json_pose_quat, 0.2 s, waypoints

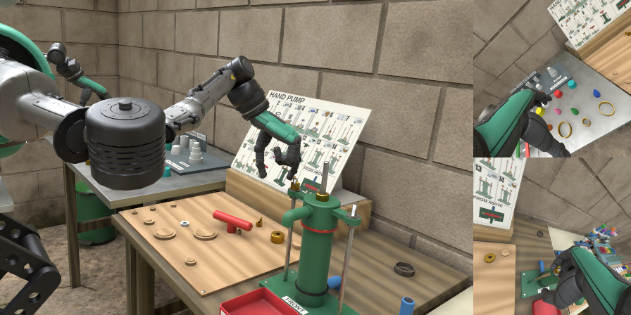R 527 -371 244, -2 0 -100, 80 -60 -1, 25, tips 15 19 124, 15 75 125, 6 44 74, -10 41 66, -22 39 59. L 383 350 241, 0 0 -100, -100 0 0, 96, tips 15 12 123, 21 -106 124, 4 -106 125, -12 -107 122, -28 -104 102. Camera -24 -956 501, 58 77 -27, 81 -59 6
{"right": {"position": [0.527, -0.371, 0.244], "rotation": [0.004, -0.894, -0.449, 0.008], "gripper": 0.025, "thumb": [0.015, 0.019, 0.124], "index": [0.015, 0.075, 0.125], "middle": [0.006, 0.044, 0.074], "ring": [-0.010, 0.041, 0.066], "little": [-0.022, 0.039, 0.059]}, "left": {"position": [0.383, 0.350, 0.241], "rotation": [0.000, 0.707, -0.707, 0.000], "gripper": 0.096, "thumb": [0.015, 0.012, 0.123], "index": [0.021, -0.106, 0.124], "middle": [0.004, -0.106, 0.125], "ring": [-0.012, -0.107, 0.122], "little": [-0.028, -0.104, 0.102]}}

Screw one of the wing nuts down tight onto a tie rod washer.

{"right": {"position": [0.527, -0.373, 0.259], "rotation": [0.000, -0.890, -0.456, 0.006], "gripper": 0.030, "thumb": [0.014, 0.020, 0.124], "index": [0.014, 0.083, 0.125], "ring": [-0.010, 0.040, 0.065], "little": [-0.021, 0.039, 0.059]}, "left": {"position": [0.384, 0.349, 0.242], "rotation": [0.000, 0.708, -0.707, 0.000]}}
